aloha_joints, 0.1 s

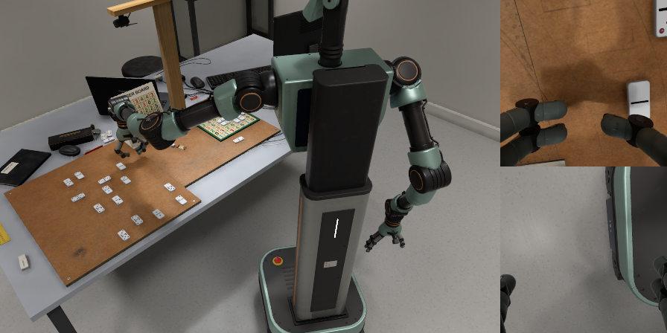R joints -46 10 78 14 -31 -89, 2 -309 447, 0 0 -100, 9 100 0, 126, tips 0 -75 146, 12 74 147, -12 74 147. L joints 6 65 62 65 -84 -92, 383 688 788, 0 0 -100, -39 92 0, 27, tips 0 23 129, 12 -22 130, -12 -21 131. Torso joints 656. Base. Camera -975 371 1793, 76 -9 -64, -15 -99 -3
[0.099, 1.130, 1.078, 1.130, -1.458, -1.610, 0.22, 0.000, 0.023, 0.129, 0.012, -0.022, 0.130, -0.012, -0.021, 0.131, -0.807, 0.175, 1.353, 0.239, -0.549, -1.561, 1.00, 0.000, -0.075, 0.146, 0.012, 0.074, 0.147, -0.012, 0.074, 0.147, 0.656, 0.000, 0.000, 0.000]

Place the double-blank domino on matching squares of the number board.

[0.159, 1.138, 0.917, 1.125, -1.445, -1.625, 0.21, 0.000, 0.023, 0.129, 0.012, -0.021, 0.130, -0.012, -0.021, 0.131, -0.807, 0.175, 1.353, 0.239, -0.549, -1.561, 1.00, 0.000, -0.075, 0.146, 0.012, 0.074, 0.147, -0.012, 0.074, 0.147, 0.656, 0.000, 0.000, 0.000]
